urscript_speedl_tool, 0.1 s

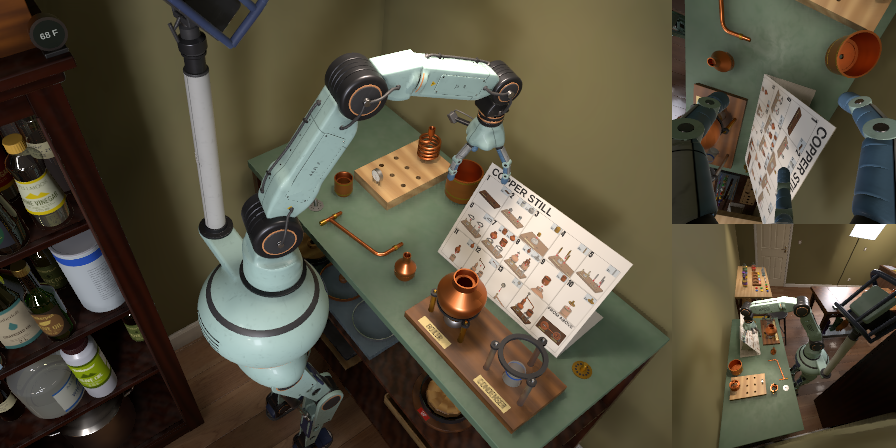R 355 996 1062, -1 100 0, 91 1 42, 133, tips 0 -75 147, 64 37 147, -65 37 147. Base. Camera 2157, 0 75 66, 100 0 0

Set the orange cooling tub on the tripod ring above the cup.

speedl(in_tool([0.185, 0.132, -0.037, 0.00, 0.00, 0.00]), a=5)
rq_move(16)
set_thumb([0.000, 0.000, 0.000])
set_index([0.000, 0.000, 0.000])
set_middle([0.000, 0.000, 0.000])
set_base([0.000, 0.000, 0.00])
